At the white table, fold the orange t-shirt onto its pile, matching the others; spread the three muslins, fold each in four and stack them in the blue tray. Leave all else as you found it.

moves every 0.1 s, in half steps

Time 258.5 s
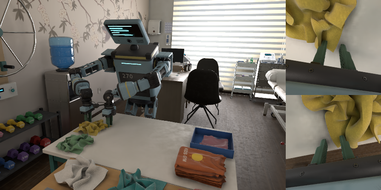C517 R400657588500600499466499406030e364582652 L443657575500600500535500594030e515576586

hold
R500506502502500500500
R500506502502500500497
hold
hold
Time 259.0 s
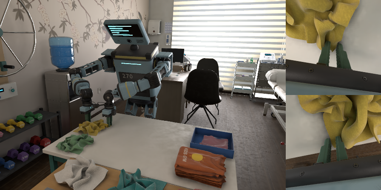C517 R400657587499600500465499406013e365582652 L443657575499600499535501594016e515576586

hold
hold
R499506502502500500494 L500506500502500500492
R499506502502500500494 L500506500502500500492
hold
L502508501501500498495
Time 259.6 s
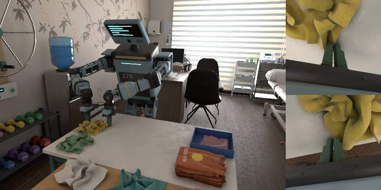C517 R400657588500600500465500406005e365582652 L443657575500600500535500594003e515576586

hold
L500508502500500500500
hold
R500506500500500500500
hold
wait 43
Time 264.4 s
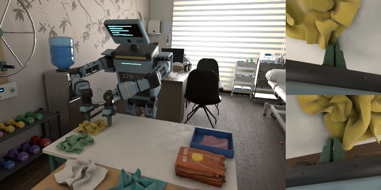C517 R400657588499600500465500406005e365582652 L443657575500600499535501594002e515576586

R504506509500500500525
R508506516
R509506520
R509504520
R509504520
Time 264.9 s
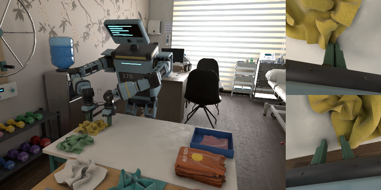C517 R402657591499600499465499406030e363582653 L443657575500600499535501594002e515576586

R509504520
R511504520
R511504520
R505504513
hold
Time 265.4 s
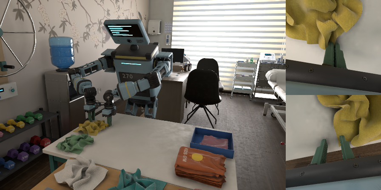C517 R405657596499600499465499406030e362583655 L443657575500600499535501594002e515576586

hold
R499502502517500494500
R499500502528500489500
R500502500520500491500
hold
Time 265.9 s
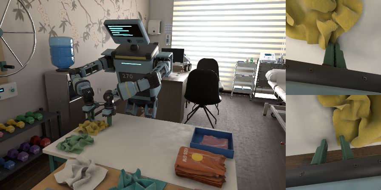C517 R405657596504599512465512407029e364583652 L443657575500600499535501594002e515576586

hold
R496506493502500500477
R492506485
R492508484
R494506485
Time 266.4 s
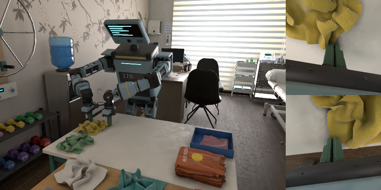C517 R404657593505599513465513407003e365583651 L443657575500600499535501594002e515576586

hold
hold
hold
R500508498487500505500
R499508496474500511500e479492522
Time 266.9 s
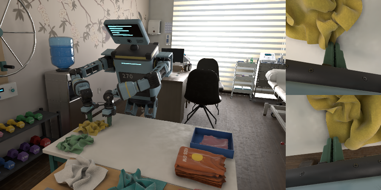C517 R403657592503600509465509407003e365583651 L443657575500600499535501594002e515576586

R498506500481500507500
hold
hold
R502506508498500500519
R504506516496500501500
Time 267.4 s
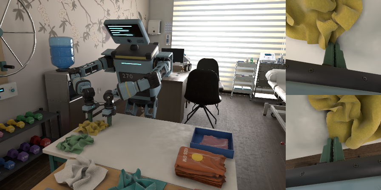C517 R403657593500600500465499406011e363582654 L443657575500600499535501594002e515576586

R504506516496500501500
hold
R500506502
hold
hold
hold
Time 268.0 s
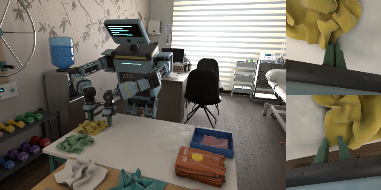C517 R404657594499600498465498406022e362582655 L443657575500600499535501594002e515576586

R500506502504500499490
hold
R500506500502500500500
hold
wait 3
R498506499500500500494
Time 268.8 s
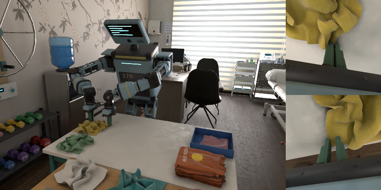C517 R404657595500600500465500406012e362582655 L443657575500600499535501594002e515576586

R498506499500500500494
R500506500500500500495
R500506500
hold
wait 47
R498492499 L502494501
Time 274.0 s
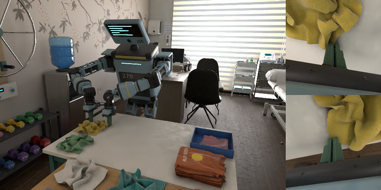C517 R404657595500600500465500406001e362582655 L443657575500600499535501594002e515576586

R498480499 L502480501
R497466497 L504466499e506474492
R500460498 L504460501
R500462498 L503464503
R498470499 L502472501
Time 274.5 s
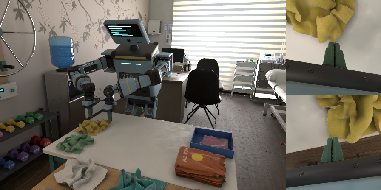C517 R403648594500600500465499406001e361578655 L444648576500600500535500594002e517571584

R498484500 L502484500
hold
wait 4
L500502502
hold
hold
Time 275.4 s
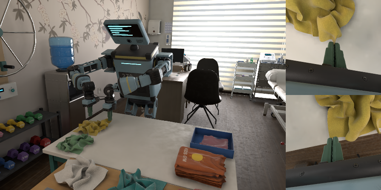C517 R403647594500600500465500406001e360577655 L444647576500600500535500594002e518569584

hold
R502508501502500500532
R503514503
R503520503502500500500
R501522504504500499500
R500524502
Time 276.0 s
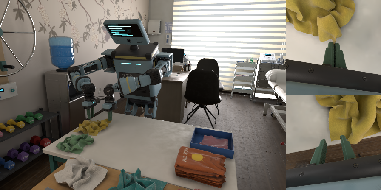C517 R404651595500600502465502406033e361580655 L444647576500600500535500594002e518570584

R500524500
R500526502
R500524500e502504500
R500520500
R500514498
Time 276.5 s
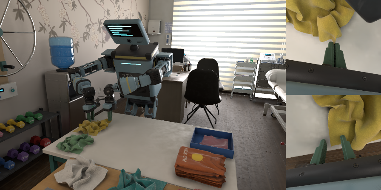C517 R404657595500600502465502406033e362582654 L444647576500600500535500594002e518570584

R500510500
hold
hold
L500502498
R500506502501500498482
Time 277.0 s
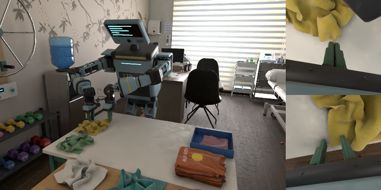C517 R404657595500600502465501406032e362582654 L444647576500600500535500594002e518570584

hold
hold
hold
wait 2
R500506502502500500492
R500506502502500500492
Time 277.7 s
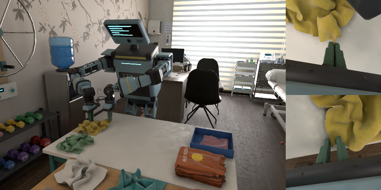C517 R404657594501600502465502406010e362582654 L444647576500600500535500594002e518570584

R501506504502500500495
hold
hold
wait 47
R499490502500500500500 L502490500
R498472500498500500500 L503478497498500500500
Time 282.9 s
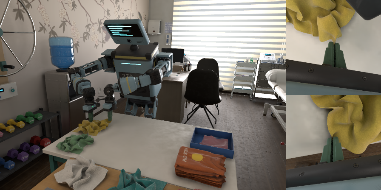C517 R404657595501600502465502406002e362582654 L444646576500600500535500594002e518569584

R497452497494500501500 L505468497496500501500
R500446498495500503500 L509464496496500501500
R499440496495500503500 L511458495496500501500
R499436494494500501500 L513454495496500501500e519466493
R496428493492500502500 L516448490495500503500e523460492
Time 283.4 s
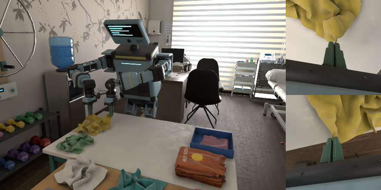C517 R403641594499600496465496406002e359575656 L447636574499600496535505594002e522562582

R496428493493500504500 L516446490495500503500
R499454496 L511464493
Re500486498
hold
hold
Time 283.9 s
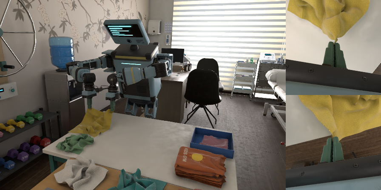C517 R403631592497600493465492406002e358570656 L449628573497600493535507593002e526557581

R500500500
R501494498 L504494499498500500500
R500460492496500501500 L514466490494500501500
R500424485490500502500 L524434480492500502500
R501404481488500503500 L531418474491500504500
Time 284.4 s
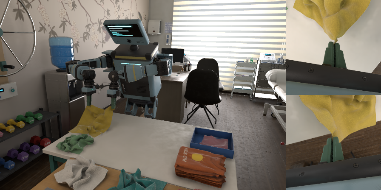C517 R403623591496599489465489407002e357566656 L452621570496599490535511593002e530553580

R503404479491500504500 L534416471491500504500e546448501
R502408475491500504500 L533416469490500502500
R501412473491500504500 L531418467490500502500
R499416473491500504500e512456489 L529422468488500503500
R501416473489500505500e514454488 L527420466489500505500
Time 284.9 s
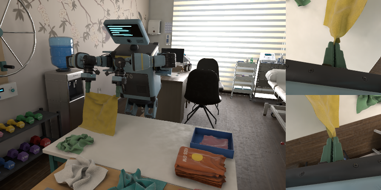C517 R403598584492598480466479408002e360554653 L461598562493598480534521591002e541541581

R503422470489500505500e516458488 L524422465489500505500
R500428469489500505500 L523428461488500503500
R498436468488500503500 L517436461488500503500
R494450467488500503500 L511448460491498504500
R489466464491500504500 L504462460491498504500
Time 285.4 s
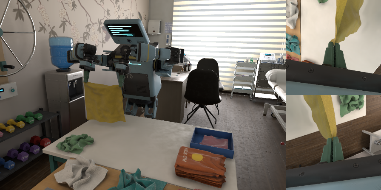C517 R403579575489595470467468411002e364545650 L466580552489595470533532589002e547534584

R486476460491500504500 L497474457488500503500
R482484455489500505500 L492484452488500503500
R480488452489500505500 L487488450489500505500e487498499
R480494453490502502500 L485492450489500505500e483496498
R481496459490502502500 L486496454490500502500
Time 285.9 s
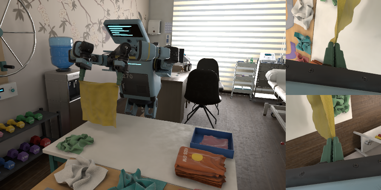C517 R399575563486591462468459414002e368544646 L463575539485591461532541585002e544533584

R487498474495500503500 L493500473
L499502490
hold
R497502503
hold
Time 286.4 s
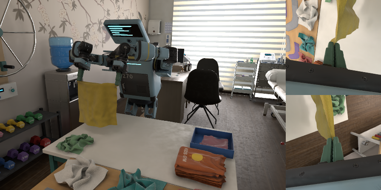C517 R398574559485590459469456415002e369544645 L462574535485590459532544584002e543534584

hold
hold
hold
hold
hold
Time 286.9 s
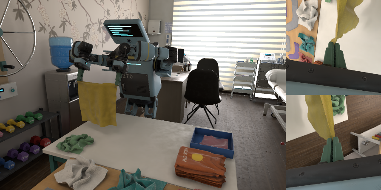C517 R398574559485590459469456415002e369544645 L462574535485590459532543584002e543534584

hold
hold
hold
hold
hold
